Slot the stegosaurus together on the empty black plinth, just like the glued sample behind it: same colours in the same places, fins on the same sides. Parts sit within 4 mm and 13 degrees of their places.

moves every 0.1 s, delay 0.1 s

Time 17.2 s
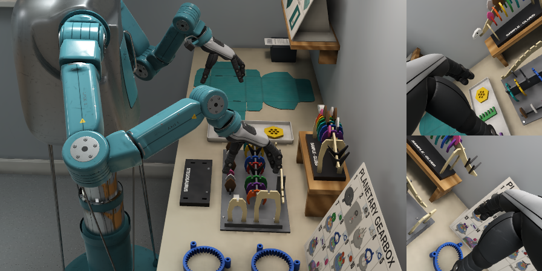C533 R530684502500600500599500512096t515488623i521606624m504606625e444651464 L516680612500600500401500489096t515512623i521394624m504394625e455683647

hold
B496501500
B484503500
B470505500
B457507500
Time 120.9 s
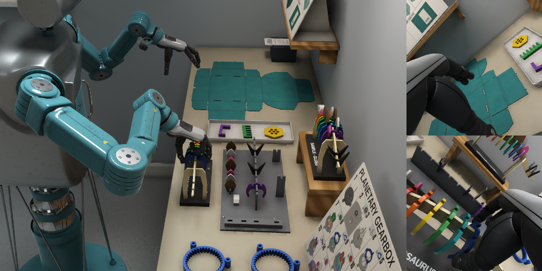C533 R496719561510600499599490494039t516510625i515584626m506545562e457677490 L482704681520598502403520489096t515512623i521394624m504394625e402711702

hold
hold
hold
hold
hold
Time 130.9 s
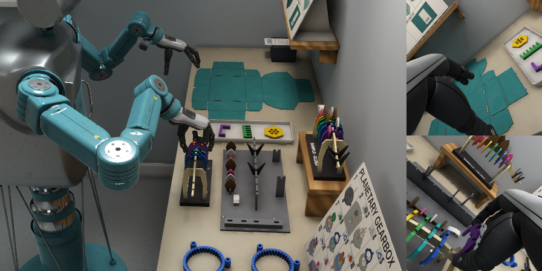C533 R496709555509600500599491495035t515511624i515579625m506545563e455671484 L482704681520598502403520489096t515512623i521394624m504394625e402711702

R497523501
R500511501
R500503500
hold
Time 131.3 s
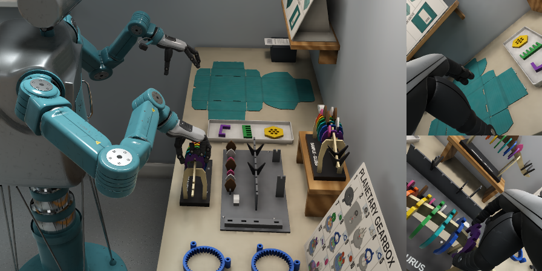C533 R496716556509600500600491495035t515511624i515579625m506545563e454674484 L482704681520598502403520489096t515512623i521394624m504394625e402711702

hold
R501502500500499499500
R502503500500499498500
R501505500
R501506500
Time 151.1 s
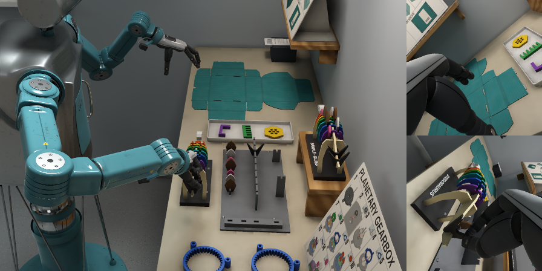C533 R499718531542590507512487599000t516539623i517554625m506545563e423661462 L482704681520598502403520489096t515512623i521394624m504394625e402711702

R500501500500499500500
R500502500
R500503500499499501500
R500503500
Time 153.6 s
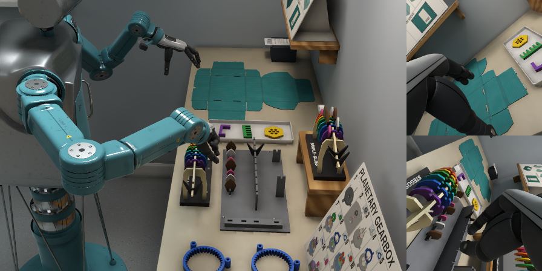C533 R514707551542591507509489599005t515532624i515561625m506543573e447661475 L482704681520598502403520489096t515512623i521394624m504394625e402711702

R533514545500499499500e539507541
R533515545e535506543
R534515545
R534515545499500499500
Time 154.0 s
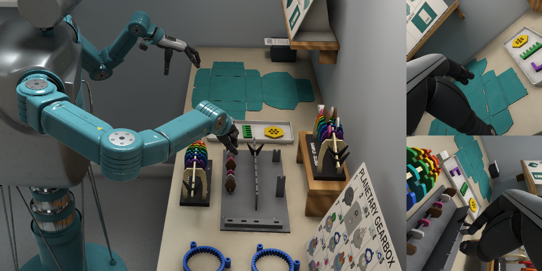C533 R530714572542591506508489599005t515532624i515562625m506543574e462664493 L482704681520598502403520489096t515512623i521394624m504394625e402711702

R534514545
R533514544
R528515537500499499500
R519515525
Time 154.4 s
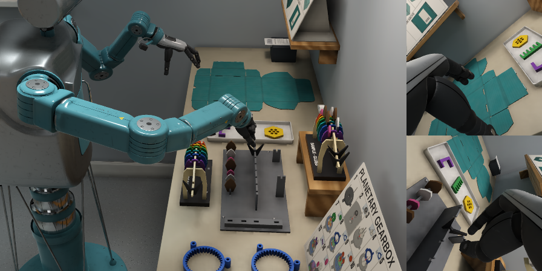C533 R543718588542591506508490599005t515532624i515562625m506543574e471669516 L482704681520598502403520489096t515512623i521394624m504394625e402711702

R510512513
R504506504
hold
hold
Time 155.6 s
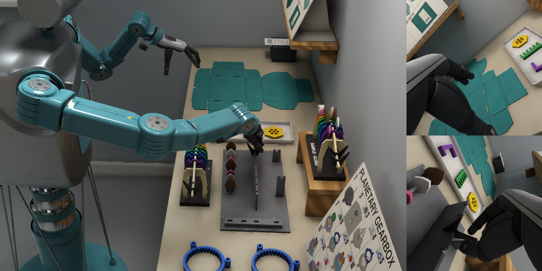C533 R547729592543590506507490599005t515532624i515562625m506543574e471675523 L482704681520598502403520489096t515512623i521394624m504394625e402711702

Rt500503500i500498500
Rt500505500i500496500
hold
Rt500504500i500496500
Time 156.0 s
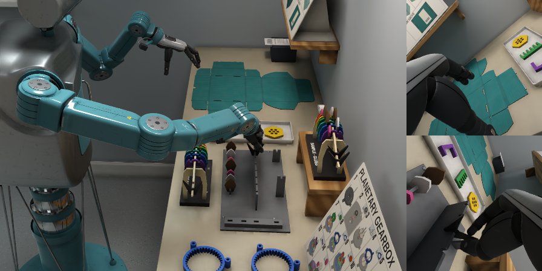C533 R547729592543590506507490599000t515536624i516558625m506543574e471675523 L482704681520598502403520489096t515512623i521394624m504394625e402711702

Rt500504500i501496500
Rt500504500i501496500
Rt500504500i501495500
Rt500502499i500497499
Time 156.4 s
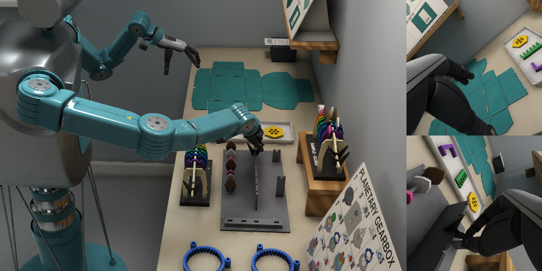C533 R547729592543590506507490599000t515538625i516556626m506543574e471675523 L482704681520598502403520489096t515512623i521394624m504394625e402711702

Rt501506497i501494497m500500498
Rt501510496i501490496m500500497
R500499500i501491496m500500497
R500495500m500500497
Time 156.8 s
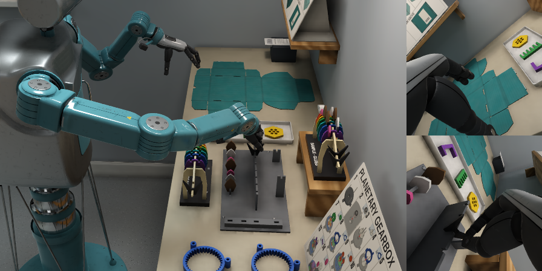C533 R547729592543590506507490599000t515539624i516554625m506543571e471675523 L482704681520598502403520489096t515512623i521394624m504394625e402711702

R500489500m500500497
R499481499m500500497e502486494
R497476496e502483488
R487478483m500500497e497484469
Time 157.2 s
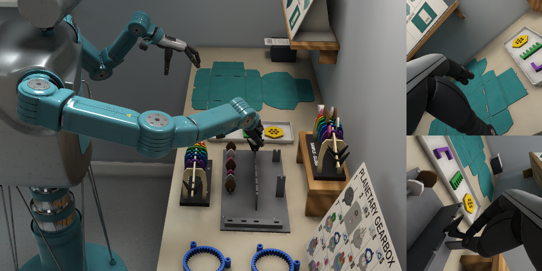C533 R546721592543590506507490599000t515539624i516554625m507544568e472670520 L482704681520598502403520489096t515512623i521394624m504394625e402711702

R475483470
R469485462
R467487460m500500497
R467488461500500501500
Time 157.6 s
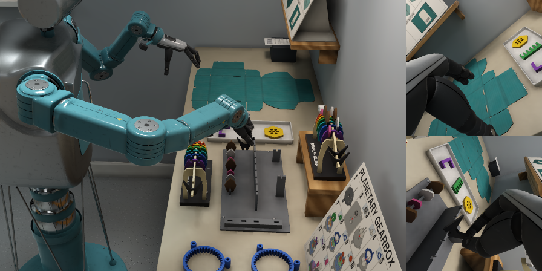C533 R534715578544590506507490599000t515539624i516554625m507544565e466665499 L482704681520598502403520489096t515512623i521394624m504394625e402711702

R467489461
R468488461i501492497m500501498e472490458
R468488460e469489460
R468488460
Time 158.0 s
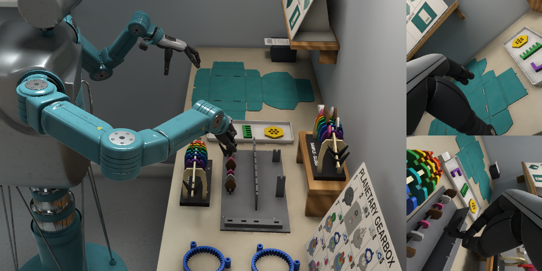C533 R518709560543590506507490599000t515539624i516554625m507545562e454661481 L482704681520598502403520489096t515512623i521394624m504394625e402711702

R467488460
R467488461
R468490462
R471501464
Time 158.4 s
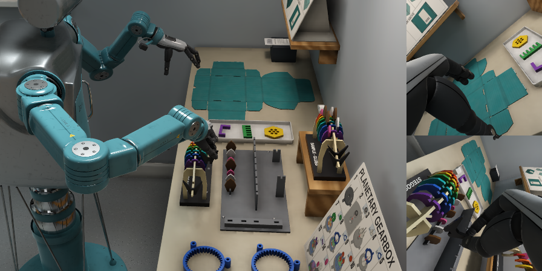C533 R506705546543590506507490599000t515539624i516554625m507545562e437659468 L482704681520598502403520489096t515512623i521394624m504394625e402711702

R475512469
R485519481
R494519492
R499513498
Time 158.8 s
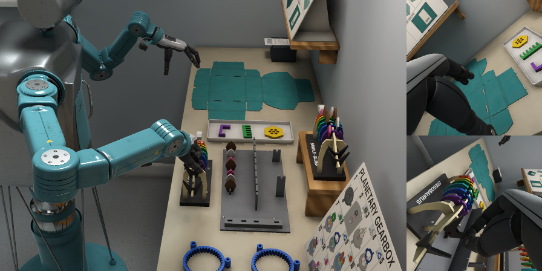C533 R499711537543590506507490599000t515539624i516554625m507545562e427660463 L482704681520598502403520489096t515512623i521394624m504394625e402711702

hold
hold
hold
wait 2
R500501500499501500500
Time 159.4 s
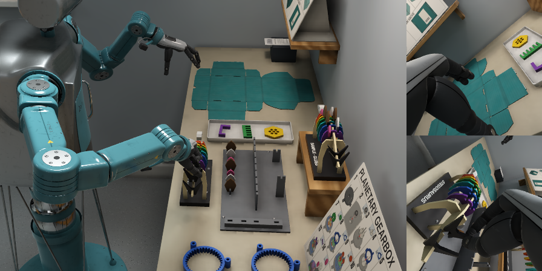C533 R499713537543590506507490599000t515539624i516554625m507545562e427660463 L482704681520598502403520489096t515512623i521394624m504394625e402711702

R500503500499503499500
R500506501
R499507500
R500507500
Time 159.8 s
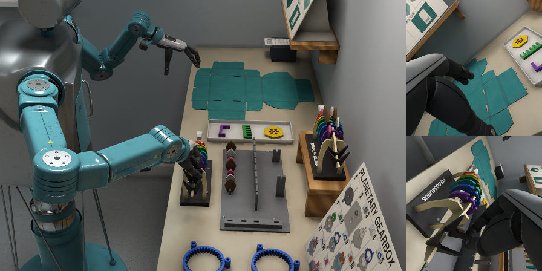C533 R499715537544590504510491599000t515539624i516554625m507545562e427661463 L482704681520598502403520489096t515512623i521394624m504394625e402711702

R500507500
R500505500
hold
hold
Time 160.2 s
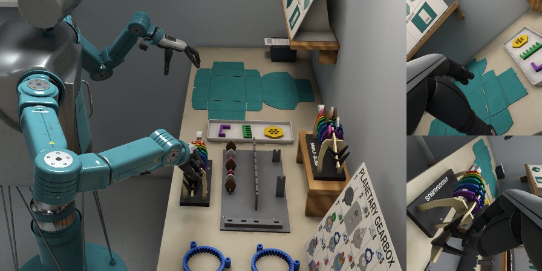C533 R499717537544590504510491599000t515539624i516554625m507545562e427661463 L482704681520598502403520489096t515512623i521394624m504394625e402711702

hold
R500501500
R500502500t502510497
R500503500
R500503500
R500502500
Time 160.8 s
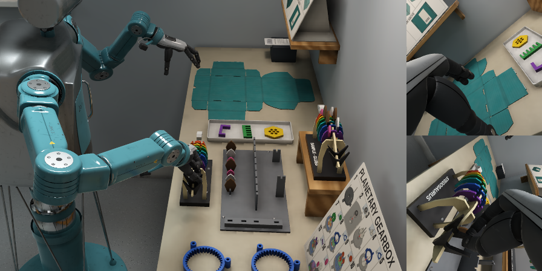C533 R499718537544590504510491599000t515540624i516555625m507545562e427661463 L482704681520598502403520489096t515512623i521394624m504394625e402711702

R500501500
hold
hold
hold
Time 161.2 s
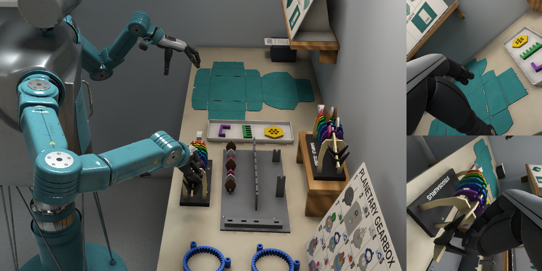C533 R499718537544590504510491599000t515540624i516555625m507545562e427661463 L482704681520598502403520489096t515512623i521394624m504394625e402711702

Rt501505499i501496499
Rt500499500i500499500
Ri500501500
Rt500498500i500501500
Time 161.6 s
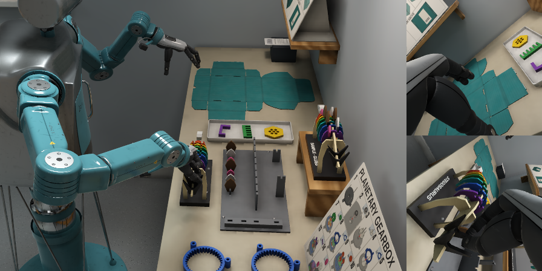C533 R499718537544590504510491599000t515538624i516556625m507545562e427661463 L482704681520598502403520489096t515512623i521394624m504394625e402711702

Ri500502500
hold
hold
Rt500498500m500500502
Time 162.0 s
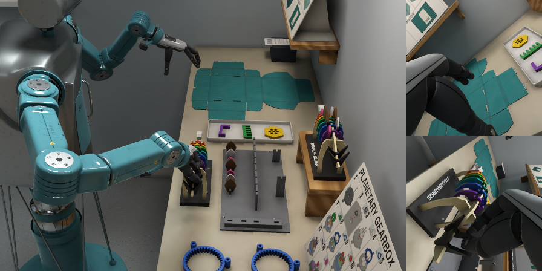C533 R499718537544590504510491599000t515537624i516557625m507545562e427661463 L482704681520598502403520489096t515512623i521394624m504394625e402711702

R500495500i499501500m500499507
R500485500t500498500m500499505
R504477504500500502500t500496500i499504500m500499507
R510474510500500504500m500500505
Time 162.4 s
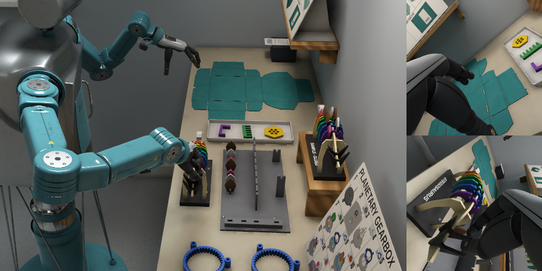C533 R499713538543590504510491599001t515535624i516559625m507544569e427660463 L482704681520598502403520489096t515512623i521394624m504394625e402711702

R518485516501500509500m499500505e528497514
R524504522501499515500e542499524
R529522526501499518500m500500502e549507533
R532532529501499519500m500500501e550514541
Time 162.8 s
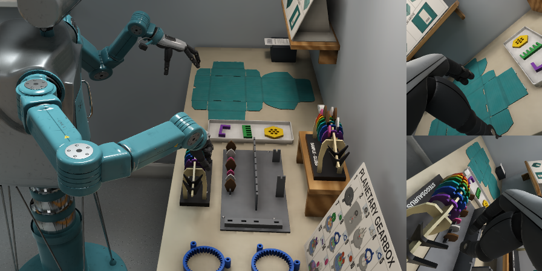C533 R508713546525597506511491599005t515532624i515562625m506543574e443661472 L482704681520598502403520489096t515512623i521394624m504394625e402711702

R533535530501499519500
R533535530501499518500
R527531525500500514500
R517524516500500509500
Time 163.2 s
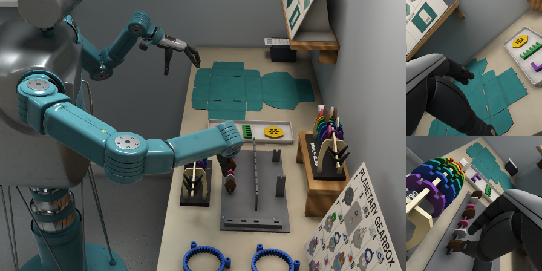C533 R521728559497600508511492599005t515532624i515562625m506543574e462669493 L482704681520598502403520489096t515512623i521394624m504394625e402711702

R508515506
hold
hold
R500500500
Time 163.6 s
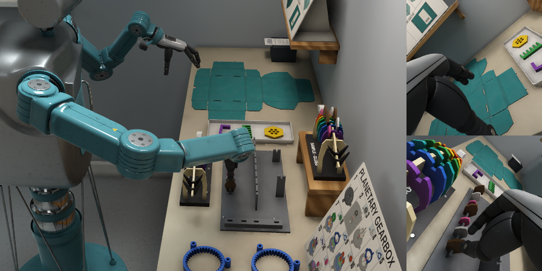C533 R522731560496600508511492599005t515532624i515562625m506543574e464671498 L482704681520598502403520489096t515512623i521394624m504394625e402711702

hold
R500501500
R501505499
R501510499
R500513500
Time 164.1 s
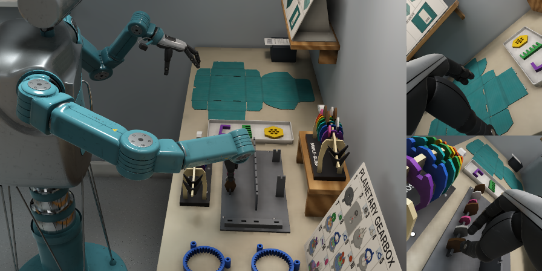C533 R522734559496600508511492599005t515532624i515562625m506543574e464673498 L482704681520598502403520489096t515512623i521394624m504394625e402711702

R500513501t500502500i500497500
R500508500t500505500i500495500
hold
Rt500504500i501495500
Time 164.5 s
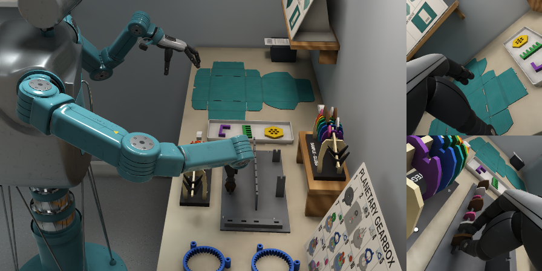C533 R522737560496600508511492599000t515536624i516558626m506543574e464674499 L482704681520598502403520489096t515512623i521394624m504394625e402711702

Rt500504500i501495500
Rt500504500i501495500
Rt500500499i500497500
Rt500504498i500495498m500500499
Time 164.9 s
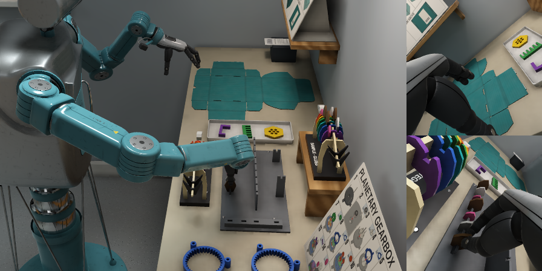C533 R522736560496600508511492599000t515538625i516555626m506543574e464674499 L482704681520598502403520489096t515512623i521394624m504394625e402711702

Rt501508497i501491496m500500497
Rt501511497i502491496
Rm500500497
R500495500m500500497
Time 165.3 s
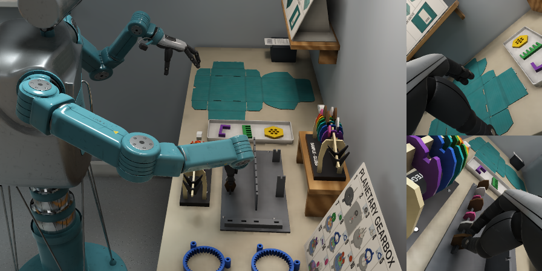C533 R522736560496600508511492599000t515539624i517554625m506544570e464674499 L482704681520598502403520489096t515512623i521394624m504394625e402711702

R500488500i501490496m500500497
R500479500m500500497
R500472500e501483495
R499461501500500501500m500500497
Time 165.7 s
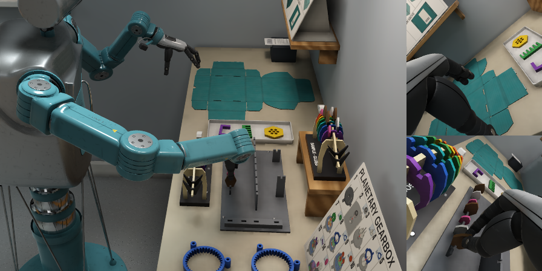C533 R522727560496600508511492599000t515539624i516554625m506544567e464670497 L482704681520598502403520489096t515512623i521394624m504394625e402711702

R497453501500501501500
R492456501500506500500m500500497
R487465502500512500500
R485477503500520500500e485480475
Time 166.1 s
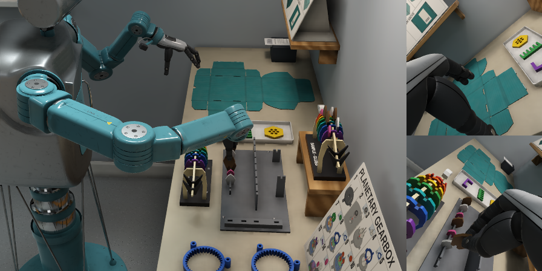C533 R518710560497600508524493597000t515539624i516554625m506544564e461662491 L482704681520598502403520489096t515512623i521394624m504394625e402711702

R486485503500526500500i502491497m500501498
R486490503500529501500
R485491503501529501500
R483492504501529500500
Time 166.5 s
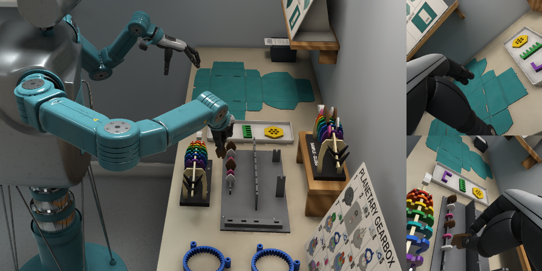C533 R513706562500600509556493583000t515539624i517554626m506545563e455654482 L482704681520598502403520489096t515512623i521394624m504394625e402711702

R481492505500529500500
R480492505500529501500
R481492505501530501500
R482492504501530500500
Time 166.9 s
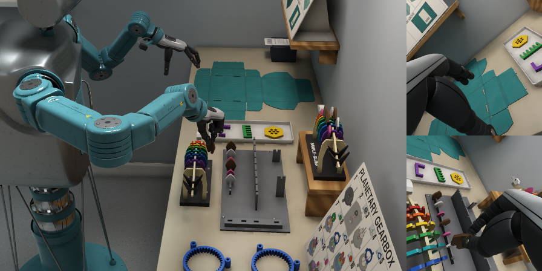C533 R504702564503600508587493548000t515539624i517554626m506545563e452650480 L482704681520598502403520489096t515512623i521394624m504394625e402711702

R482492504500530499500e509491511
R482492505500530500500
R483493505500530500500
R486495504500528500500
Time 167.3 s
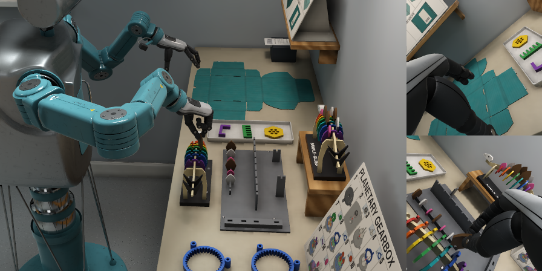C533 R497699566507600506599492507000t515539624i517554626m506545563e458647487 L482704681520598502403520489096t515512623i521394624m504394625e402711702

R488499503500525500500t502509497i501490496
R490508502500516501500
R493514501
R496511500
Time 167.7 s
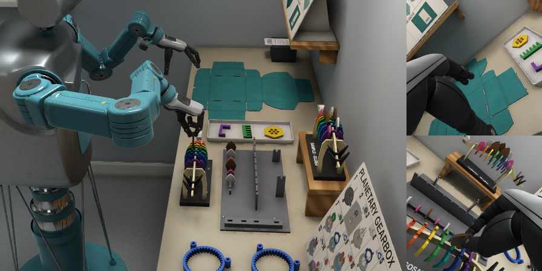C533 R494702566508600505599492488000t515539624i517554625m506545563e463648494 L482704681520598502403520489096t515512623i521394624m504394625e402711702

R498505500
hold
hold
R500502500499503501500
R500503500499505501500e504497508
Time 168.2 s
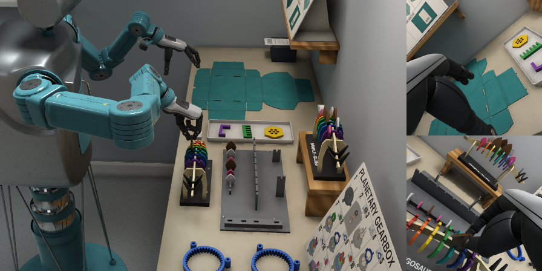C533 R493703566508600504599493488000t515539624i517554625m506545563e463648495 L482704681520598502403520489096t515512623i521394624m504394625e402711702

R501505500499504501500
R501505499
R500506499
R499506500
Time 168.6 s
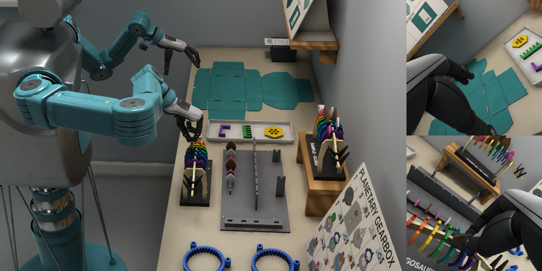C533 R493705566507600503598494484000t515539624i517554625m506545563e464648496 L482704681520598502403520489096t515512623i521394624m504394625e402711702

R499506500
R500506500
hold
hold
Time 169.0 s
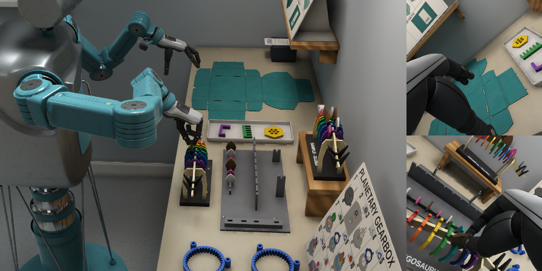C533 R493708566507600503598494484000t515539624i517554625m506545563e464650496 L482704681520598502403520489096t515512623i521394624m504394625e402711702

hold
hold
hold
hold
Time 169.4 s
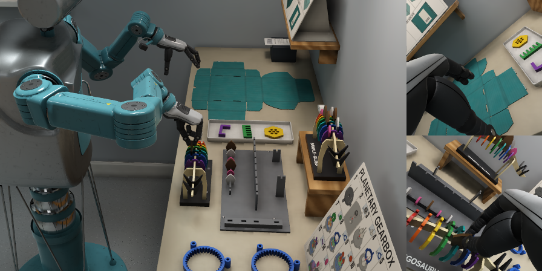C533 R493708566507600503598494484000t515539624i517554625m506545563e464650496 L482704681520598502403520489096t515512623i521394624m504394625e402711702

hold
hold
hold
hold
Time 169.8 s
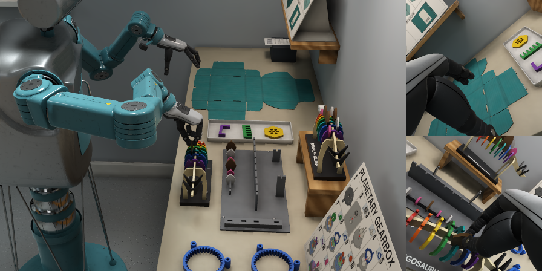C533 R493708566507600503598494484000t515539624i517554625m506545563e464650496 L482704681520598502403520489096t515512623i521394624m504394625e402711702

hold
hold
hold
hold
hold
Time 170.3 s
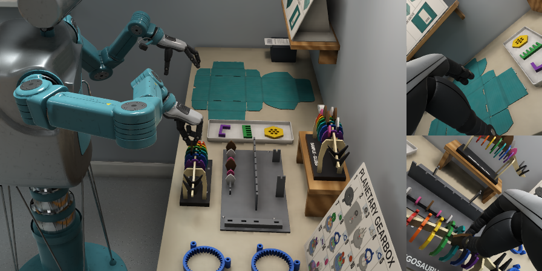C533 R493708566507600503598494484000t515539624i517554625m506545563e464650496 L482704681520598502403520489096t515512623i521394624m504394625e402711702

hold
hold
hold
hold
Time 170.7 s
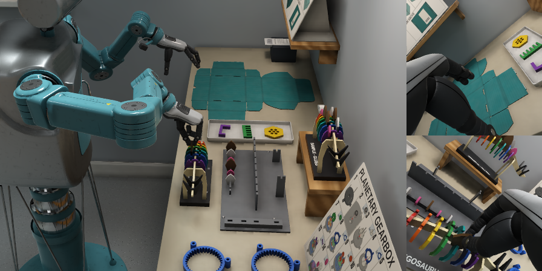C533 R493708566507600503598494484000t515539624i517554625m506545563e464650496 L482704681520598502403520489096t515512623i521394624m504394625e402711702

hold
hold
hold
hold
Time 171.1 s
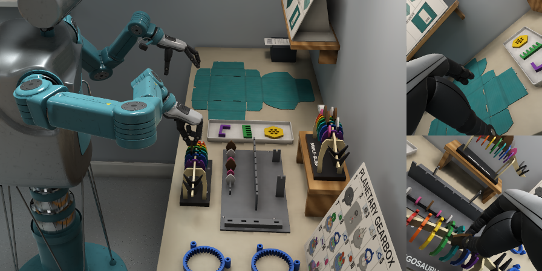C533 R493708566507600503598494484000t515539624i517554625m506545563e464650496 L482704681520598502403520489096t515512623i521394624m504394625e402711702

hold
hold
hold
Rt503509497i501491497
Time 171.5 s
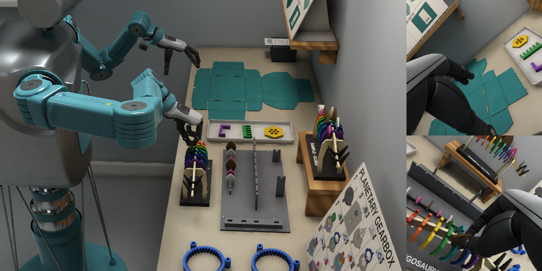C533 R493708566507600503598494484000t515539624i517554625m506545563e464650496 L482704681520598502403520489096t515512623i521394624m504394625e402711702

hold
hold
hold
hold
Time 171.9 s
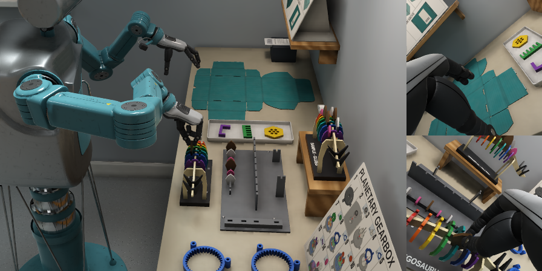C533 R493708566507600503598494484000t516539624i516554626m506545562e464650496 L482704681520598502403520489096t515512623i521394624m504394625e402711702

hold
hold
hold
hold
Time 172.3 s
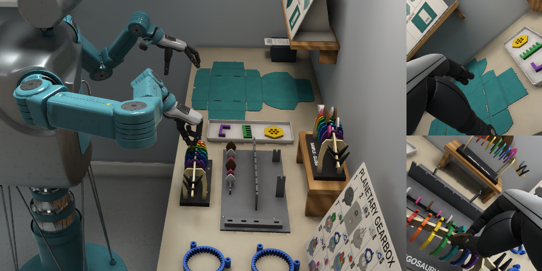C533 R493708566507600503598494484000t516539624i516554626m506545562e464650496 L482704681520598502403520489096t515512623i521394624m504394625e402711702

hold
hold
hold
hold
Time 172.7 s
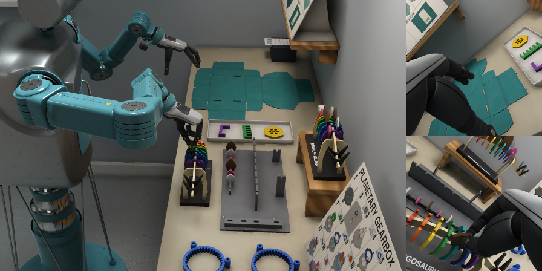C533 R493708566507600503598494484000t516539624i516554626m506545562e464650496 L482704681520598502403520489096t515512623i521394624m504394625e402711702

hold
hold
hold
hold
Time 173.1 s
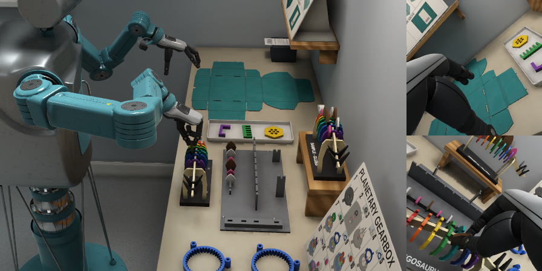C533 R493708566507600503598494484000t516539624i516554626m506545562e464650496 L482704681520598502403520489096t515512623i521394624m504394625e402711702

hold
hold
hold
hold
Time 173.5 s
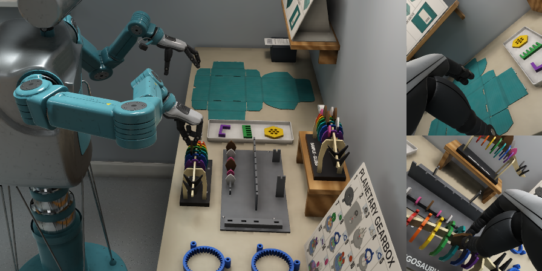C533 R493708566507600503598494484000t516539624i516554626m506545562e464650496 L482704681520598502403520489096t515512623i521394624m504394625e402711702

Rt501509497
hold
hold
hold
